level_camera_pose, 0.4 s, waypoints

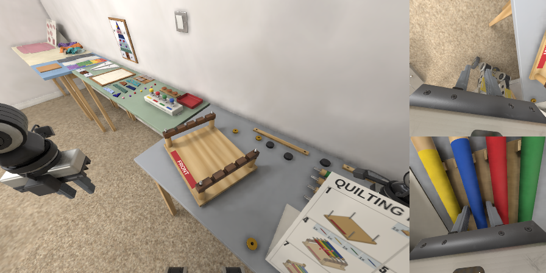R 499 501 151, 0 100 0, 63 0 77, 38. L -310 349 158, 0 100 0, 96 0 29, 32. Base. Head 0 45. Camera 524, 0 71 71, 100 0 0
R625625288500600500563500577038 L422587289500600500596500529032 B500500500 E500500

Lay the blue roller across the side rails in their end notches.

R625625288500600500564500577000 L422587289499600500596500528032 E502500
